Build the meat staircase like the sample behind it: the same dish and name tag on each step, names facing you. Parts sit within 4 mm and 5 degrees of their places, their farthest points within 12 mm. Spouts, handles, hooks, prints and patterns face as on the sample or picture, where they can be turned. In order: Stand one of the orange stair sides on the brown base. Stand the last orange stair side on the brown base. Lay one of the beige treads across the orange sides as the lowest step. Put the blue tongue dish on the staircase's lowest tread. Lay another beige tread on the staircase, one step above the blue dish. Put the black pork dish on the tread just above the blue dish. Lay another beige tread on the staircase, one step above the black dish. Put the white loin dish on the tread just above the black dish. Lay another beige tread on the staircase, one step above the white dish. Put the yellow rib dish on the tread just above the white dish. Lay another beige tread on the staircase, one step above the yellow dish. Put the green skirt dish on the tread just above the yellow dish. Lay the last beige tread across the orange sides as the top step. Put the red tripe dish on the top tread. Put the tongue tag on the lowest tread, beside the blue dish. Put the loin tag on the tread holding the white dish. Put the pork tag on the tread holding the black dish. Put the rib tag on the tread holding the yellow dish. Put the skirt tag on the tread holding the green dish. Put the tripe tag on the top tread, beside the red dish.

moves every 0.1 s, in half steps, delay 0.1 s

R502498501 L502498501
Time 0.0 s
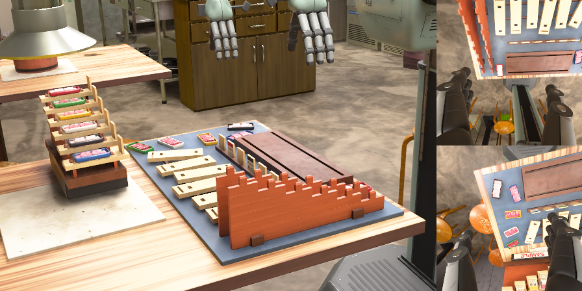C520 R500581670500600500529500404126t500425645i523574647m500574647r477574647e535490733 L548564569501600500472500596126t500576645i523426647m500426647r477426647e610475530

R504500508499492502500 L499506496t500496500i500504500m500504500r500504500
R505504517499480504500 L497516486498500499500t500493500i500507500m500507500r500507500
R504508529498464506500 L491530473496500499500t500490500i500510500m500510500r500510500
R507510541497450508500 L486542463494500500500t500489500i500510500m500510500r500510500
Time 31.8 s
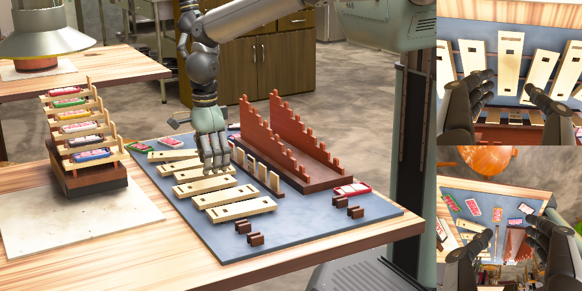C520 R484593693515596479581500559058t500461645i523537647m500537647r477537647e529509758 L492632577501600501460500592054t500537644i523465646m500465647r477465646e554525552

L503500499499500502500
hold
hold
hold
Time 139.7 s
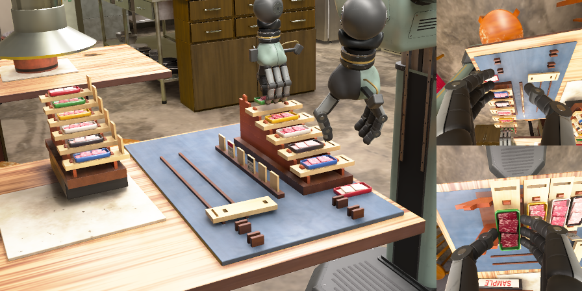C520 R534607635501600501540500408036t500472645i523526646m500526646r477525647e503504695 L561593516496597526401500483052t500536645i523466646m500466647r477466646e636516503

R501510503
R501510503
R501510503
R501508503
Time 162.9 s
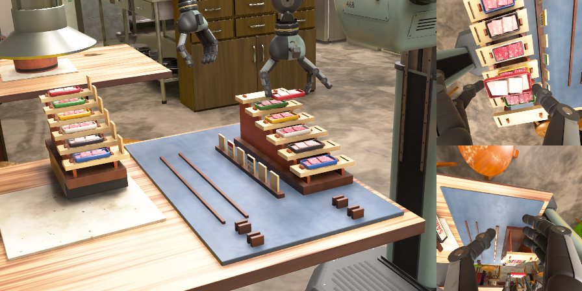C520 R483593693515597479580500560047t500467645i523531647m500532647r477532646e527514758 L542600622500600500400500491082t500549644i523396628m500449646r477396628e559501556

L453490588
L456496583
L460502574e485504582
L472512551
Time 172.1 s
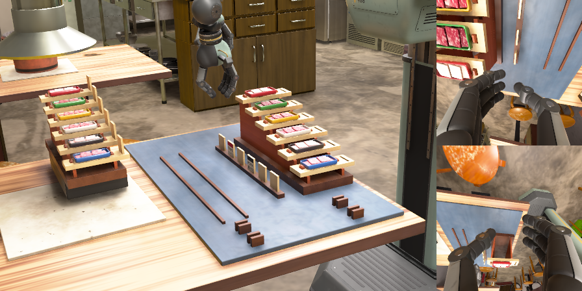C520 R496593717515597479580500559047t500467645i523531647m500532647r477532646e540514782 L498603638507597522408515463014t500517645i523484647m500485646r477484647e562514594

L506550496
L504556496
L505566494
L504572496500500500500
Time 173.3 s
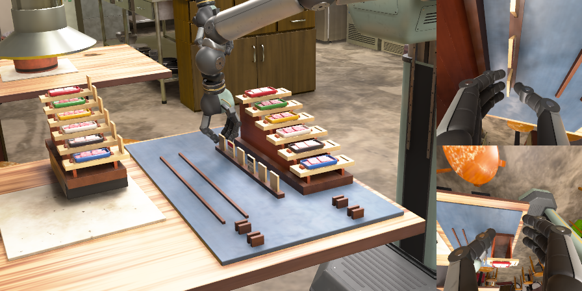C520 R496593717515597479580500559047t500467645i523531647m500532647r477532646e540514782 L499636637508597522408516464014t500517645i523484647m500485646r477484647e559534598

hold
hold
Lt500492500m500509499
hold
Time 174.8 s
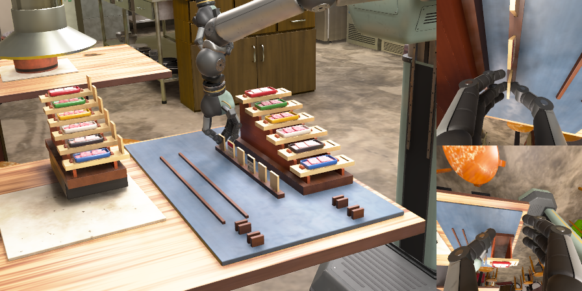C520 R496593717515597479580500559047t500467645i523531647m500532647r477532646e540514782 L499637637508597522408515463000t500510646i523484647m500492647r477484647e560534597

Rt500507500i500493500m500493500r500493500 L504458497
Rt500510500i500490500m500490500r500490500 L506430496
Rt500512500i500489500m500489500r500489500 L513412493
Ri500493500m500493500r500493500 L520398487
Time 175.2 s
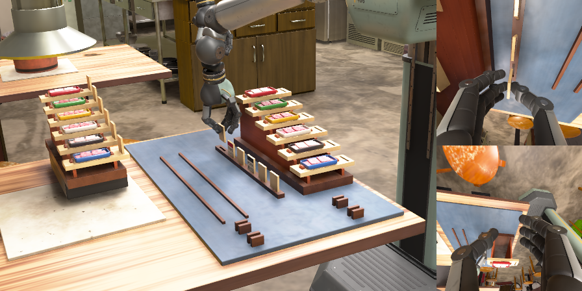C520 R496593717515597479580500559033t500473645i523524647m500524647r477524646e540514782 L499626637507597522408515464000t500510646i523484647m500493647r477484647e560529595

Rt500507498i500496499m500496499r500497499 L532396480
Rt500501500i500499500m500499500r500499500 L547400470500500500500
Rt500502500i500496500m500496500r500497500 L560414461e538438432
Rt500502501r500497501 L573432452500500500500
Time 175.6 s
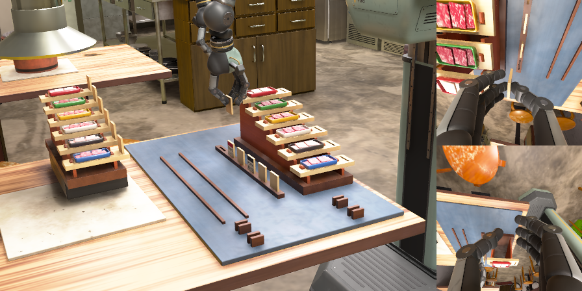C520 R496593717515597479580500559021t500480644i523519646m500519646r477519646e540514782 L507605632507597522408514463000t500510646i523484647m500493647r477484647e565515583

Rt500501500i500499500m500499500r500500501 L584450444499500502500
Rt500511496i500495498m500495498r500495498 L590472440
Rt500501500i500499500m500499500r500498500 L592488437500500500500
Rt500503499i500498499m500498499r500497499 L594504437499500502500
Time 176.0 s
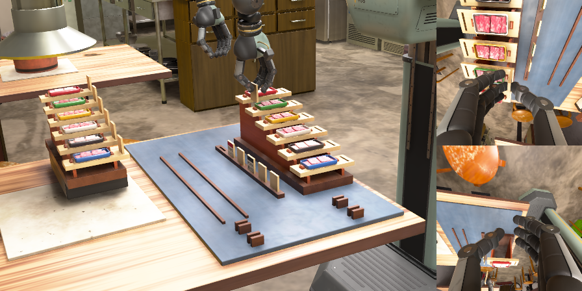C520 R496593717515597479580500559012t500485643i523515646m500515646r477516646e540514782 L525596620505598521408513463000t500510646i523484647m500493647r477484647e578506564

Rt500507498i500496499m500496499r500495499 L594514437e571504426
Rt500499501i500501500m500501500r500501500 L591524438e569510434
Rt500497502i500502501m500502501r500501501 L589530439499500502500e571516439
L588538441
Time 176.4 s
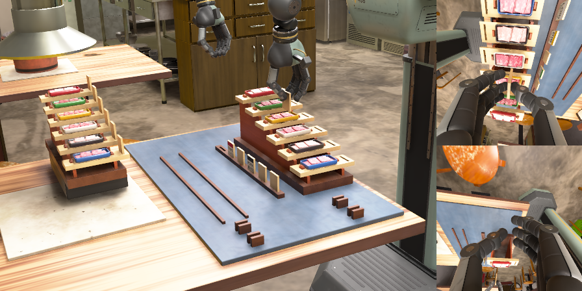C520 R496593717515597479580501559008t500487643i523513645m500513645r477514646e540514782 L544600606504598521408511463000t500510646i523484647m500493647r477484647e594507546

L587542443499500502500
L584548444
Rt500499500 L581552445497500501500
L577554449
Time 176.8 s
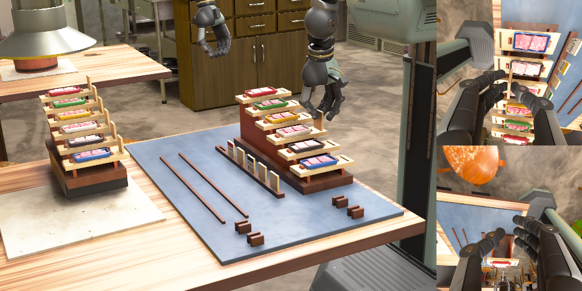C520 R496593717515597479580500559014t500483645i523515646m500515646r477515647e540514782 L563610594502598520408510463000t500510646i523484647m500493647r477484647e611513534

L567554455
L544548470499500502500e542524483
L523540485
L510522494
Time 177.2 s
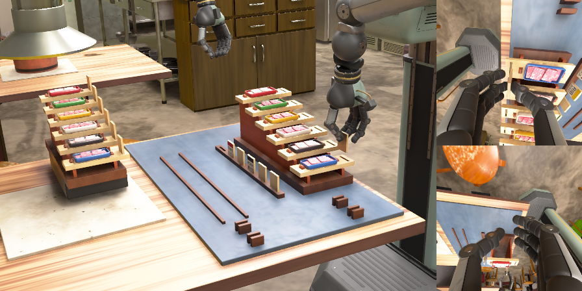C520 R496593717515597479580500559015t500483645i523515646m500515646r477515647e540514782 L575622586501598520408508462000t500510646i523484647m500493647r477484647e625522528

L505506498
L502500501
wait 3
R502498501
R504498502 L501498503
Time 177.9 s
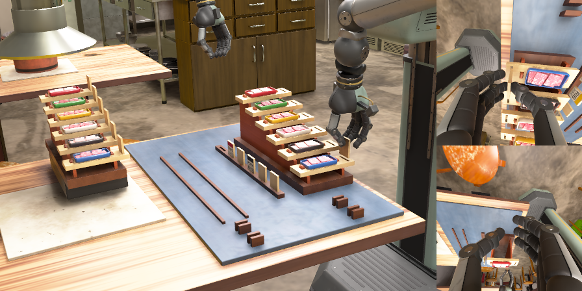C520 R496593717515597479580500559015t500483645i523515646m500515646r477515647e540514782 L575623586501598519408508462000t500510646i523484647m500493647r477484647e625522528

hold
hold
hold
L503500499
L503504499501500498500
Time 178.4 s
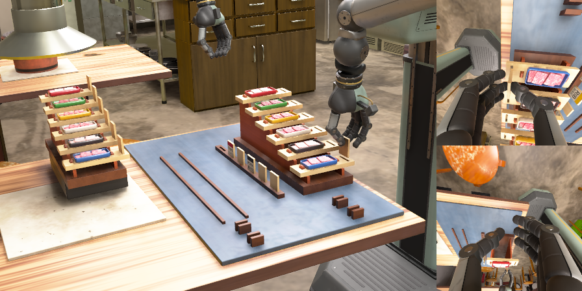C520 R496593717515597479580500559015t500483645i523515646m500515646r477515647e540514782 L575623586501598519408508462000t500510646i523484647m500493647r477484647e625522528

L503506499
L500506500501500498500
L500506500501500498500
L503508499
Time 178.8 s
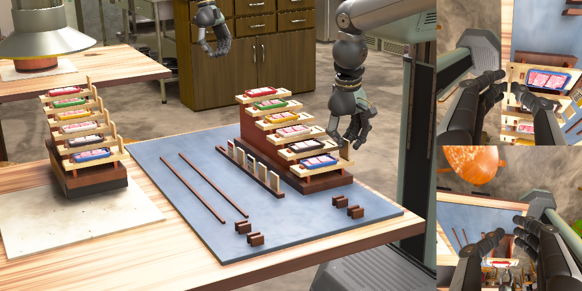C520 R496593717515597479580500559015t500483645i523515646m500515646r477515647e540514782 L575624586503598520408510462000t500510646i523484647m500493647r477484647e624523528

L503510499
L503510499
L502508501
L502504501
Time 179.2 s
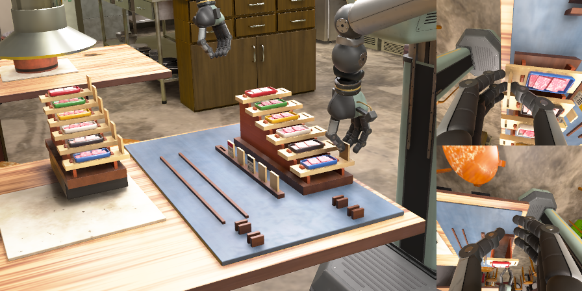C520 R496593717515597479580500559015t500483645i523515646m500515646r477515647e540514782 L575627586503598520408510462000t500510646i523484647m500493647r477484647e623524528

hold
hold
Lt500505500m500495500
Lt500508500m500493500
Lt500510499m500493499
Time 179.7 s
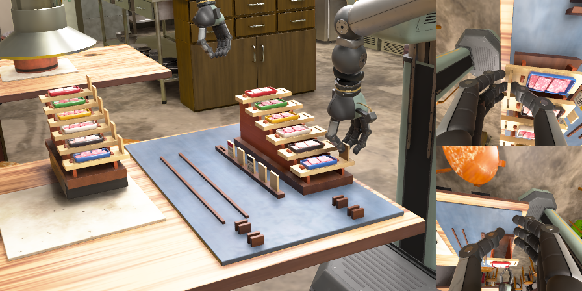C520 R496593717515597479580500559015t500483645i523515646m500515646r477515647e540514782 L575627586503598520408510462001t500511646i523484647m500492647r477484647e623524528

Lt500505500m500496500
Lt500499500m500500501
Lt500496500m500502501
hold
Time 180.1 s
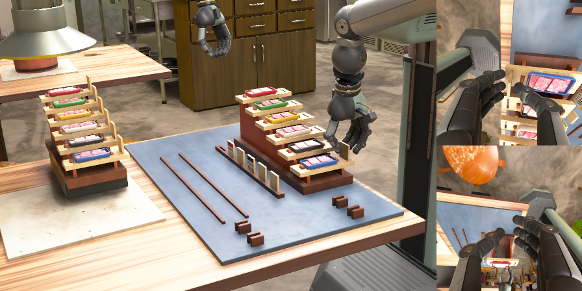C520 R496593717515597479580500559015t500483645i523515646m500515646r477515647e540514782 L575627586503598520408510462014t500518645i523484647m500486646r477484647e623524528

Lt500497500
hold
hold
hold
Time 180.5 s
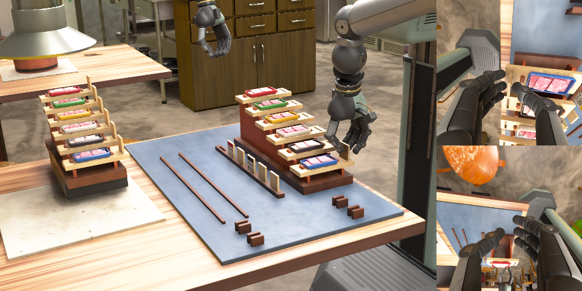C520 R496593717515597479580500559015t500483645i523515646m500515646r477515647e540514782 L575627586503598520408510462008t500514645i523484647m500488647r477484647e623524528

hold
L503484499t500502500i500502500m500498500r500502500
L498468499t500504500i500501500m500496500r500501500
L481454493498500499500m500497500
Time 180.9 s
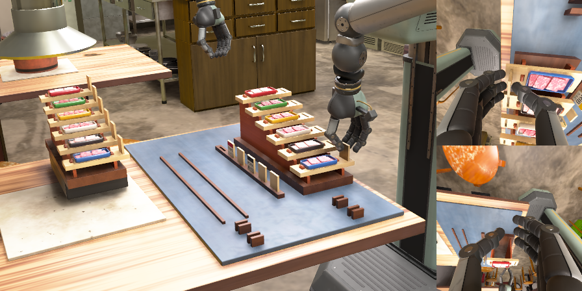C520 R496593717515597479580500559015t500483645i523515646m500515646r477515647e540514782 L575625586503598520408510462009t500514645i523485647m500488647r477485647e624524528

R502498501 L461452485496500496500i500499500r500499500
L433464473494500495500e444466523
L416484467492500494500
L407498462492500494500
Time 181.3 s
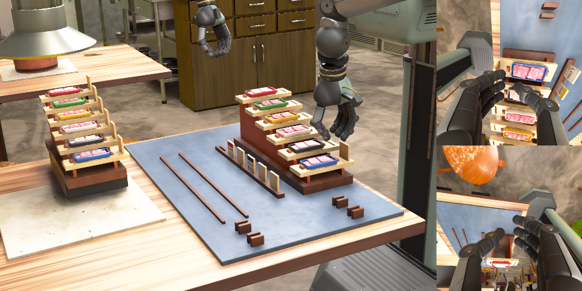C520 R496593717515597479580500559015t500483645i523515646m500515646r477515647e540514782 L564617582506598517408512462014t500517645i523485647m500485647r477485647e618518530

L409508463492500494500
L410514462492500494500
L415520464492500494500e412502555
L420524467492500494500
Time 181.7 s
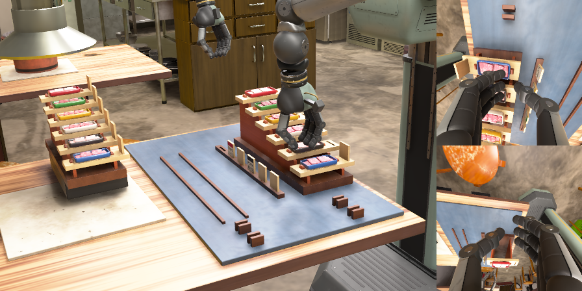C520 R496593717515597479580500559015t500483645i523515646m500515646r477515647e540514782 L544619573511599511409515461014t500517646i523484647m500485647r477484647e601517539

L431528472493500496500
L453530481495500497500
L475528487
L492516494
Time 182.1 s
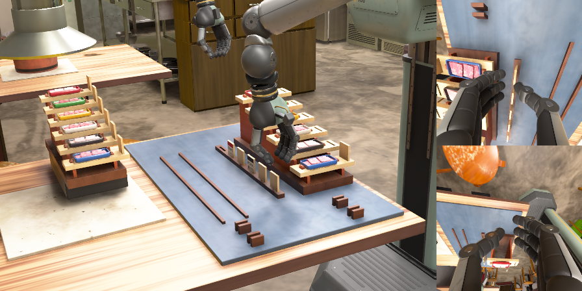C520 R496593717515597479580500559015t500483645i523515646m500515646r477515647e540514782 L530626568515599507409517461015t500517646i523484647m500485647r477484647e585520551

hold
hold
hold
L503506499
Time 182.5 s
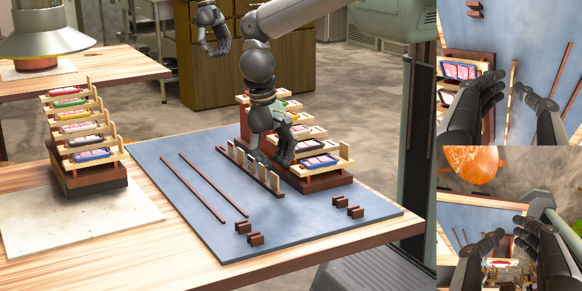C520 R496593717515597479580501559015t500483645i523515646m500515646r477515647e540514782 L530627568515599507409516461015t500517646i523484647m500485647r477484647e584521551

L503516499
L503524499497500501500
L502528501
L502530501
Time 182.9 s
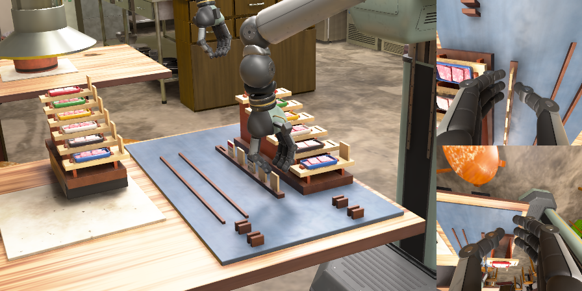C520 R496593717515597479580500559015t500483645i523515646m500515646r477515647e540514782 L530631568515599506409516461015t500517646i523484647m500485647r477484647e584523551

L503526499
L503518499
L503514499
hold
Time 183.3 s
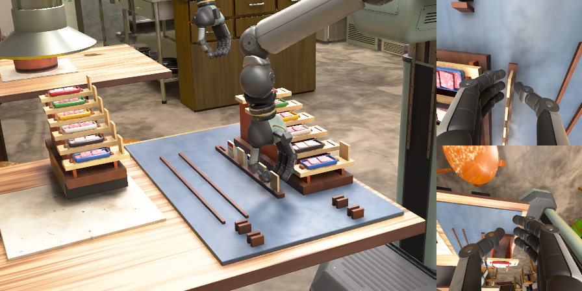C520 R496593717515597479580500559015t500483645i523515646m500515646r477515647e540514782 L530636568515599505409516461015t500517646i523484647m500485647r477484647e583526552

hold
hold
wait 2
L505498498
hold
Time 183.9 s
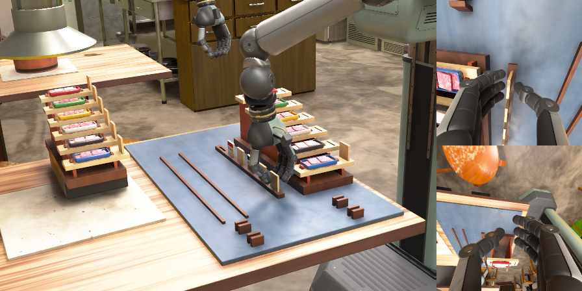C520 R496593717515597479580500559015t500483645i523515646m500515646r477515647e540514782 L530637568514599505409515461015t500517646i523484647m500485647r477484647e583527552

hold
hold
Lt500492500m500509499
hold
hold
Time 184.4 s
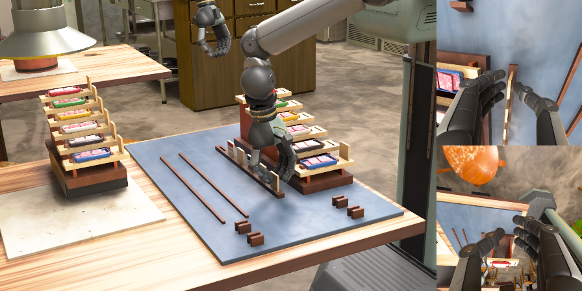C520 R496593717515597479580500559015t500483645i523515646m500515646r477515647e540514782 L530637568514599505409515461009t500515646i523484647m500489647r477484647e583527552

hold
Lt500496498m500504498
Lt500495497m500506497
Lt500494497m500508496
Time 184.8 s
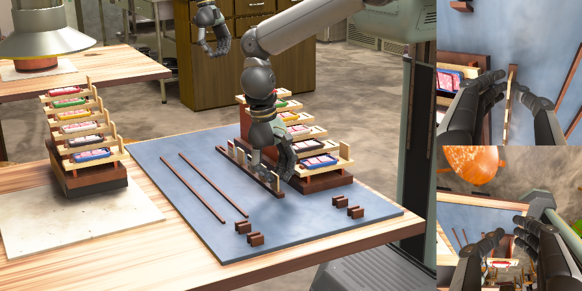C520 R496593717515597479580500559015t500483645i523515646m500515646r477515647e540514782 L530637568514599505409515461001t500511646i523484647m500492646r477484647e583527552

Lt500493496m500509495
Lt500493496m500510495
Lt500492496m500511495
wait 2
L503480499
L504458500
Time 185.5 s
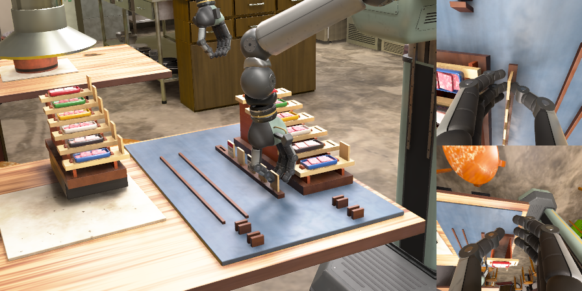C520 R496593717515597479580500559015t500483645i523515646m500515646r477515647e540514782 L530637568514599505409515461000t500510644i523484647m500492646r477484647e583527552

L509434509
L517418520
L529414537
L542418555499500502500e529450487
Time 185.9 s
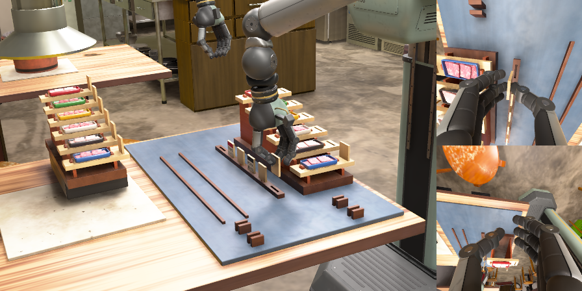C520 R496593717515597479580500559015t500483645i523515646m500515646r477515647e540514782 L532624570514599505409515461000t500510644i523484647m500492646r477484647e586519549

L552432566e528454489
L558446576501500503500e521450499
L562460582501500503500e514458503
L564472588
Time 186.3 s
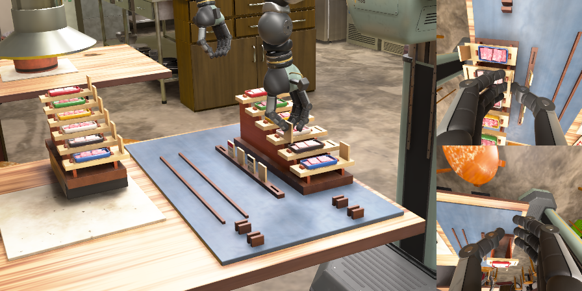C520 R496593717515597479580500559015t500483645i523515646m500515646r477515647e540514782 L542609583512599505409513460000t500510644i523484647m500492646r477484647e593508547

L565486589499500502500
L564496586
L563510581501500503500
L554522572e472512520
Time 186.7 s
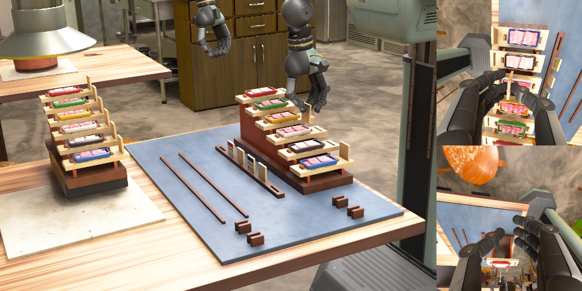C520 R496593717515597479580500559015t500483645i523515646m500515646r477515647e540514782 L555605603510599504409511460000t500510644i523484647m500492646r477484647e592505548

L537530547
L520534523500500500500
L509522509
L504506502
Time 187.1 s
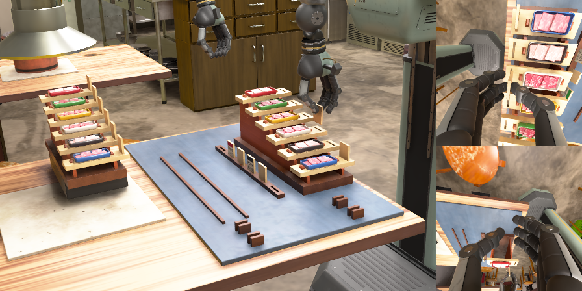C520 R496593717515597479580500559015t500483645i523515646m500515646r477515647e540514782 L563612614509600503409510460000t500510644i523484647m500492646r477484647e586509552

hold
hold
L501500498
L499504497504502497500
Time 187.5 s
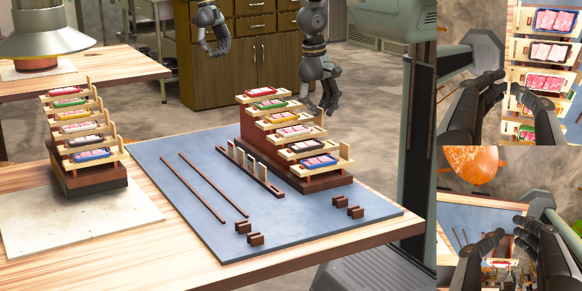C520 R496593717515597479580500559015t500483645i523515646m500515646r477515647e540514782 L563612614509600504409510460000t500510644i523484647m500492646r477484647e587509552

L501506498505502494500
L501506498504500493500
L501506498
L503508499501500498500
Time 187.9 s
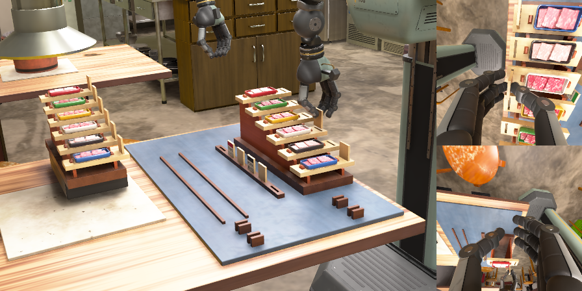C520 R496593717515597479580500559015t500483645i523515646m500515646r477515647e540514782 L563614614513599506409514461000t500510644i523484647m500492646r477484647e586511551

L503510499
L503512499
L503510499
hold
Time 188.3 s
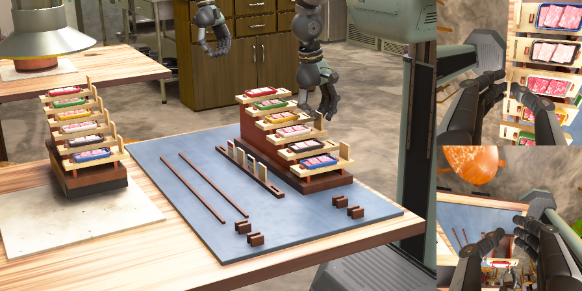C520 R496593717515597479580500559015t500483645i523515646m500515646r477515647e540514782 L563616614514599507409515461000t500510644i523484647m500492646r477484647e586513551

L503500499
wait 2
Lt500505501m500495500
Lt500507501m500493500
Lt500510502m500493499
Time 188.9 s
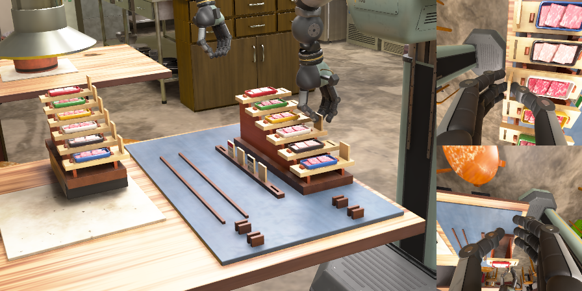C520 R496593717515597479580500559015t500483645i523515646m500515646r477515647e540514782 L563617614514599506409515461001t500510644i523484647m500492646r477484647e586513552

Lt500506501m500496500
Lt500499500m500500501
Lt500496499m500502501
Lm500503501
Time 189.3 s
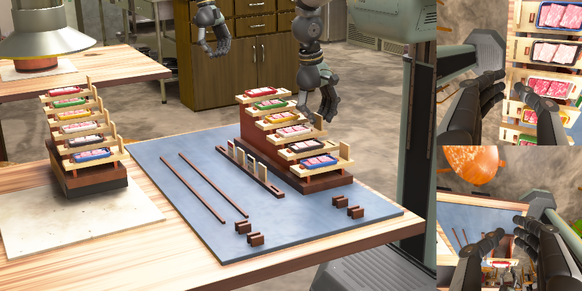C520 R496593717515597479580500559015t500483645i523515646m500515646r477515647e540514782 L563617614514599507409515461014t500518646i523484647m500486645r477484647e586513551

hold
Lt500498500
hold
hold
L503480499t500504500m500496500
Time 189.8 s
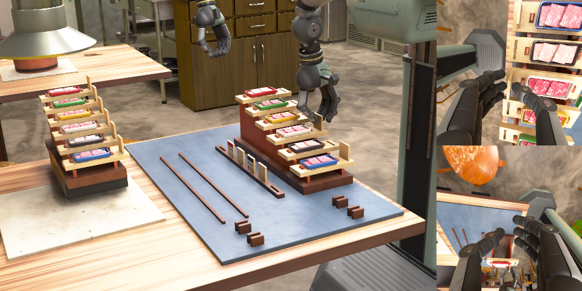C520 R496593717515597479580500559015t500483645i523515646m500515646r477515647e540514782 L563617614514599507409515461007t500513645i523484647m500488646r477484647e586513551

L497462496502500501500t500504500
L473456487504500502500
L445460475505500503500
L421474465507500504500e504486502
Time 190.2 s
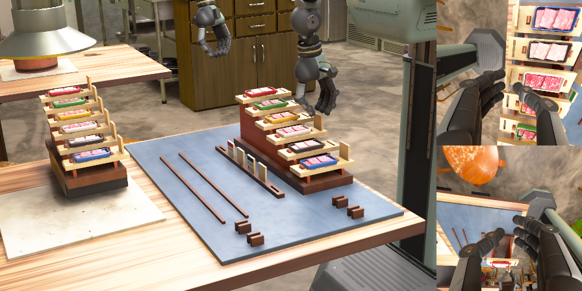C520 R496593717515597479580501559015t500483645i523515646m500515646r477515647e540514782 L560610613513599508409515461013t500516645i523484647m500485646r477484647e588510550

L407490458510500503500e495496506
L403504458512500504500e485508513
L404516459509500504500
L406530460508500506500
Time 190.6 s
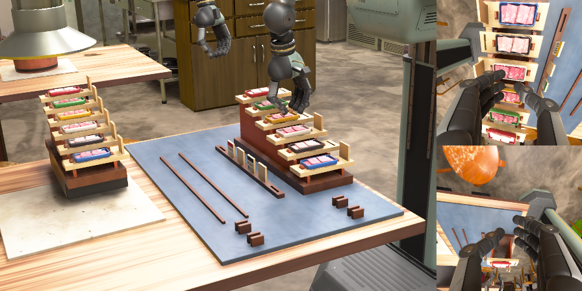C520 R496593717515597479580500559015t500483645i523515646m500515646r477515647e540514782 L541608605511598515409516462015t500517645i523484647m500485646r477484647e587509551

L414542462509500504500
L431556468507500504500
L447566476504500504500
L471560486
